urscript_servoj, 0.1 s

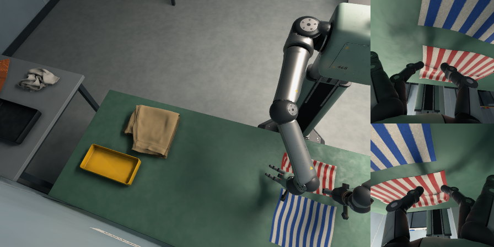R joints 82 6 -122 54 -70 31 -121, 519 -95 41, -39 6 -92, -17 -99 1, 35, tips 0 -27 145, 23 102 129, 0 26 146, -23 102 130. L joints 84 9 -124 60 -67 32 -118, 512 105 47, -39 -6 -92, 17 -99 0, 34, tips 0 27 145, 23 -103 129, 0 -25 147, -23 -102 129. Torso joints 822. Base. Camera 951 -360 1280, -41 -24 -88, -34 94 -10
servoj([1.4297, 0.1032, -2.1280, 0.9476, -1.2213, 0.5496, -2.1033]) # right
rq_move(184) # right
set_thumb([0.000, -0.027, 0.145]) # right
set_index([0.023, 0.102, 0.129]) # right
set_middle([0.000, 0.026, 0.146]) # right
set_ring([-0.023, 0.102, 0.130]) # right
servoj([1.4678, 0.1501, -2.1603, 1.0478, -1.1730, 0.5567, -2.0536]) # left
rq_move(186) # left
set_thumb([0.000, 0.027, 0.145]) # left
set_index([0.023, -0.103, 0.129]) # left
set_middle([0.000, -0.025, 0.147]) # left
set_ring([-0.023, -0.102, 0.129]) # left
set_torso([0.822])
set_base([0.000, 0.000, 0.0000])

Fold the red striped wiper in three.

servoj([1.4264, 0.1013, -2.1314, 0.9409, -1.2183, 0.5506, -2.1066]) # right
rq_move(192) # right
set_thumb([0.000, -0.024, 0.145]) # right
set_index([0.023, 0.103, 0.129]) # right
set_middle([0.000, 0.023, 0.146]) # right
set_ring([-0.023, 0.103, 0.129]) # right
servoj([1.4621, 0.1436, -2.1651, 1.0347, -1.1703, 0.5603, -2.0580]) # left
rq_move(190) # left
set_thumb([0.000, 0.026, 0.145]) # left
set_middle([0.000, -0.023, 0.147]) # left
set_ring([-0.023, -0.102, 0.130]) # left
